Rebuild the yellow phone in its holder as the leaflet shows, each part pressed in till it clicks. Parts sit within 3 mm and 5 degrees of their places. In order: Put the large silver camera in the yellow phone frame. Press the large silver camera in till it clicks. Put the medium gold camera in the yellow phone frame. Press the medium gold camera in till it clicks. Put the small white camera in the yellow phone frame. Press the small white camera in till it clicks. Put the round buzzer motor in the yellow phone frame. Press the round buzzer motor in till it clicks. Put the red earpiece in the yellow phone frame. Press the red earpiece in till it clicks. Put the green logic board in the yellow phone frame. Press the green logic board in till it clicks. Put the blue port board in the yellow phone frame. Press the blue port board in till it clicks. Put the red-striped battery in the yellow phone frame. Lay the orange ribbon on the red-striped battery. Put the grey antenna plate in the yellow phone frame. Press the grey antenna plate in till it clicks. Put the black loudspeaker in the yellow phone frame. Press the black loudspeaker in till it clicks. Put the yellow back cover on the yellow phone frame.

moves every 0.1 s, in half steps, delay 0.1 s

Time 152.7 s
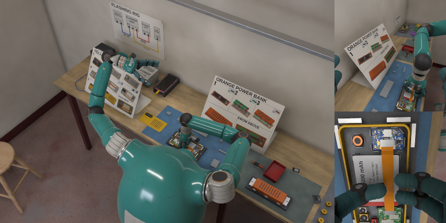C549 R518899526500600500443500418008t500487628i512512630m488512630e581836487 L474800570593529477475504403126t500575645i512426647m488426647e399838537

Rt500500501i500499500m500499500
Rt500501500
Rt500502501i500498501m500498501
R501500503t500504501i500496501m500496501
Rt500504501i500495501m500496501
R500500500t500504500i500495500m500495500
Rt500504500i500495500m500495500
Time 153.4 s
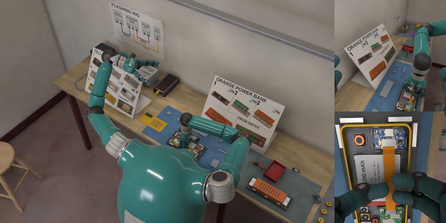C549 R518899526500600500442500418001t500491630i512509631m488509631e581836487 L474800570593529477475504403126t500575645i512426647m488426647e399838537

Rt500501499i500498499m500498499
R500504500t500502498i500497498m500497498
R500506500t500503498
R500510500i500498499
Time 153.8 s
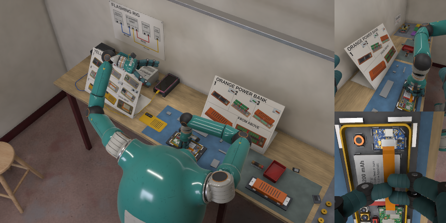C549 R518900526500600500442500418000t500494628i512505630m488505630e581836487 L474800570593529477475504403126t500575645i512426647m488426647e399838537

R500514500
R500516500t500501500i500499500m500499500
R500516500t500500501
Rt500501499i500499500m500499500
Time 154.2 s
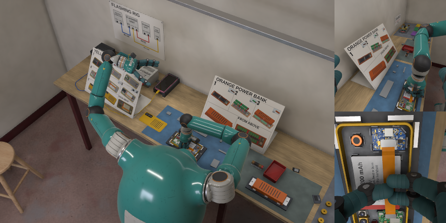C549 R518901526500600500443500418000t500495628i512504629m488504629e580837486 L474800569593529477475504403126t500575645i512426647m488426647e399838537

hold
hold
hold
R511484495502504501500
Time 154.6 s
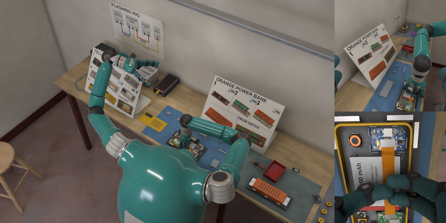C549 R518902526500600500443500418000t500495627i512504628m488504628e580837486 L474800570593529477475504403126t500575645i512426647m488426647e399838537

R525456488506508502500
R550440475521512504500t500500501i500501500m500501500
R571444461534514506500t500497501i500504501m500504501
R582458451531516504500t500493501i500507501m500507501
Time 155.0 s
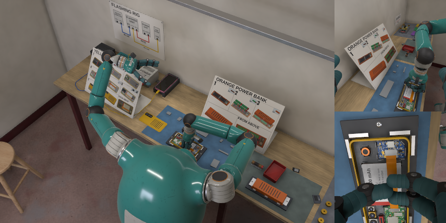C549 R525892522498599512437508423000t500494628i512505630m488505630e596833478 L474800570593529477475504403126t500575645i512426647m488426647e399838537

R587470452521516502500t500495501i500505501m500505501
R587480455512516501500t500494501i500506501m500506501
R587484455507516497500i500504500m500504500
R590488454502516497500t500496500i500504500m500504500
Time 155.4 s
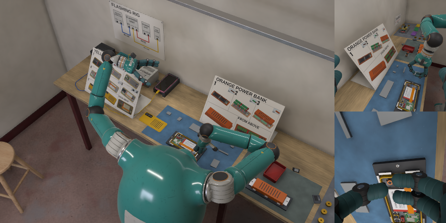C549 R542886513499596527429518432005t500488629i512511631m488511631e610830465 L474800570593529477475504403126t500575645i512426647m488426647e399838537

R591490452499516497500t500497500i500503500m500503500
R591492452496516495500t500497500i500503500m500503500
R590494454495516497500t500497500i500503500m500503500
R590494454495518497500
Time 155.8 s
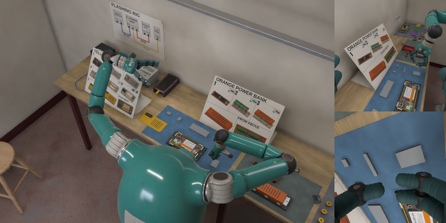C549 R565884501506596526421521442015t500484629i512515631m488515631e624823441 L474800570593529477475504403126t500575645i512426647m488426647e399838537

R591496452496518495500t500497500i500503500m500503500
R590498454498516496500
R590498454499516494500t500497500i500503500m500503500
R590498454498518492500
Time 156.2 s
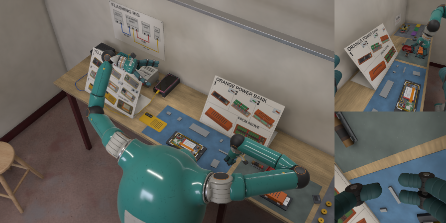C549 R583883492511597524415521451020t500481629i512518631m488518631e627817425 L474800570593529477475504403126t500575645i512426647m488426647e399838537

R590500454498518489500t500497500i500503500m500503500
R590500454497518486500
R590500454495518482500t500497500i500503500m500503500
R590502454492518480500
